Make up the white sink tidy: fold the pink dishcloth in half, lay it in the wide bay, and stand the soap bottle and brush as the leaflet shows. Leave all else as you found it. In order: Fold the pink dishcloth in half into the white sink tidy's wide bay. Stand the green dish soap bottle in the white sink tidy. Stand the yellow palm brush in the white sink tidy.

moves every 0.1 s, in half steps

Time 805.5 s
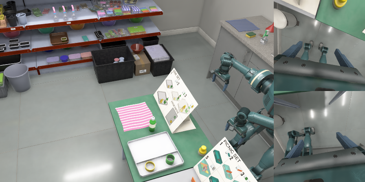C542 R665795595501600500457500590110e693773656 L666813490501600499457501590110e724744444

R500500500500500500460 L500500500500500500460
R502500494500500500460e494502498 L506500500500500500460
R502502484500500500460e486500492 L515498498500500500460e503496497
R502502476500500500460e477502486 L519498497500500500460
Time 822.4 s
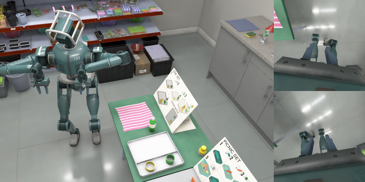C542 R345798565500600500400500495040e274760585 L415808579500600500400500494040e487737595

B537474567
B540472571
B542471574
B544471576
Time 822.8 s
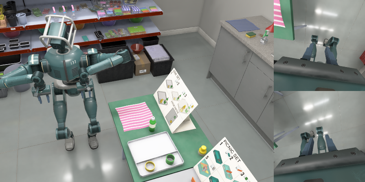C542 R355798541500600500404500474040e280760547 L420808569500600500404500473040e487737601

B545470579
B546470581
B547469583
B548468584
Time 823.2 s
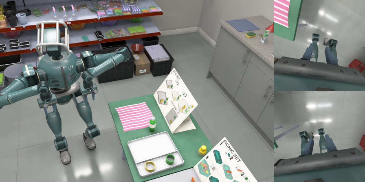C542 R372798517500600500413500451040e298760505 L428808560500600500413500451040e486737607

B549467586
B550467587
B551467589
B551467589
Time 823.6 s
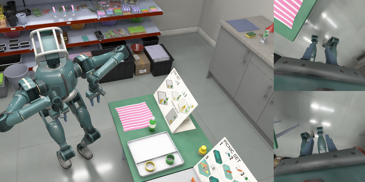C542 R396798497500600500428500430040e327760467 L439808553500600500428500430040e483737613

B551467588
B551467588
B551467589
B550467588
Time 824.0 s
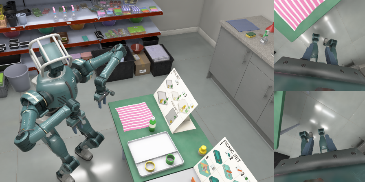C542 R424798484500600500449500414040e366760436 L452808549500600500449500414040e478737618

B549467586
B548468584
B547469582
B546470581
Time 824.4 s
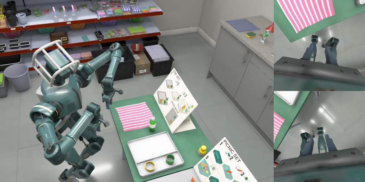C542 R454798478500600500471500404040e409760418 L464808548500600500471500404040e473737621

B544470578
B543471576
B541472572
B539474568
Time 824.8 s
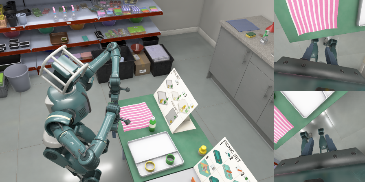C542 R480798479500600500493500400040e451760411 L475808550500600500493500400040e467737623

B536475565
B534476562
B532477557
B530479553
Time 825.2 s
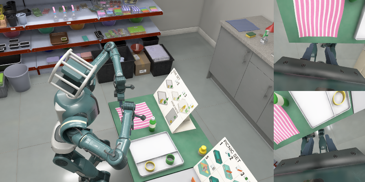C542 R501798484500600500511500401040e485760412 L483808553500600500511500401040e463737624

B528481549
B525483544
B522484540
B519486535
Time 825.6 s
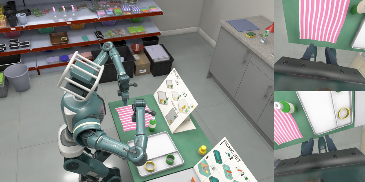C542 R515798491500600500523500403040e510760417 L489808556500600500524500403040e459737624

B516488530
B513490524
B510492519
B507494513
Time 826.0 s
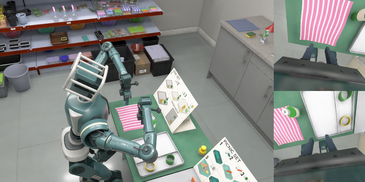C542 R522798494500600500530500405040e523760421 L492808558500600500530500405040e457737624

B505496508
hold
hold
hold
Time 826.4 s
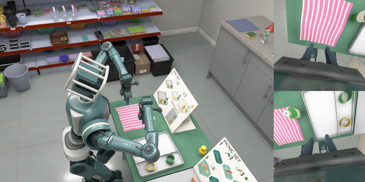C542 R523798495500600500531500405040e526760422 L492808558500600500531500405040e457737624

R503504528 L491526496
R509508558 L482556489
R514512587 L476582488500498500500
R515514601 L474590487e536524489
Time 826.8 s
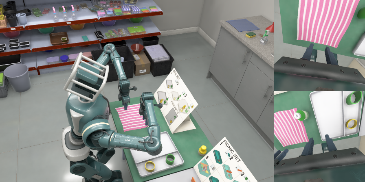C542 R525800508500600500531500405040e530760433 L488821556500600500532500405040e461740623

R515516609 L480578491500498500500e534524488
R516516612 L487554495
R516516612502498501500 L495528497
R516516612 L499510498
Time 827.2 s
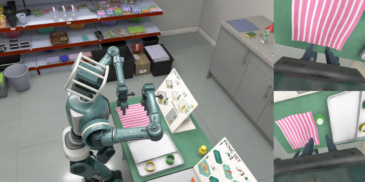C542 R529804532500600500531500405040e534760455 L486831555500600500532500405040e467745621

R517516610
R516516612
R516518612
R515522607
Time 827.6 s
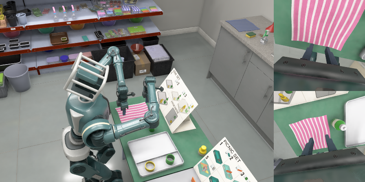C542 R532807555500600500531500405040e531761478 L486831555500600500532500405040e467745621

R515538593
R513558576500498500500
R510580556
R508590539
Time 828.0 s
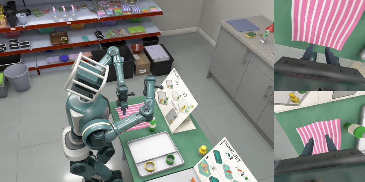C542 R534821570500600499532499405040e524767495 L486831555500600500532500405040e467745621

R507580522
R503558511
R501530504
hold
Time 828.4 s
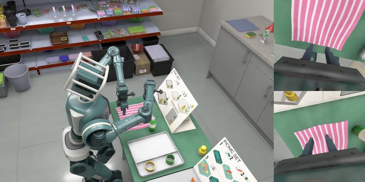C542 R534831572500600499532499405040e522773498 L486831555500600500532500405040e467745621

hold
hold
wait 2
R502520499 L500520500
R502542499 L500542500
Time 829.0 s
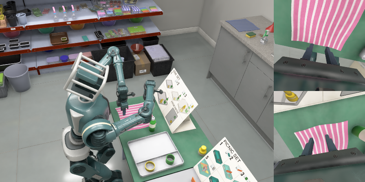C542 R535832572500600500532500405040e522774498 L486832555500600500532500405040e468746621

R502560499 L502556501
R502564499 L502560501
R502556499 L500554500e521528491
R502542501 L500542500
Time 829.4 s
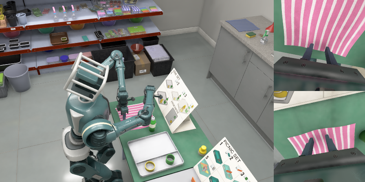C542 R535845571500600499532500405040e522780498 L486844555500600500532500405040e473752620

R500528500 L500530500
R500518500 L500520500
R500510500
L500506500
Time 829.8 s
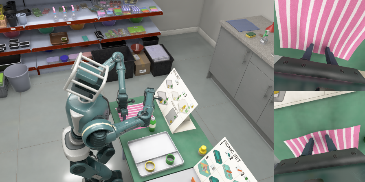C542 R535849571500600500532500405040e521783499 L486848555500600500532500405040e474755619

hold
hold
R500506500500500500490 L500506500500500500490
R500506500500500500490 L500504500500500500490
R500506500500500500490 L500504500500500500490
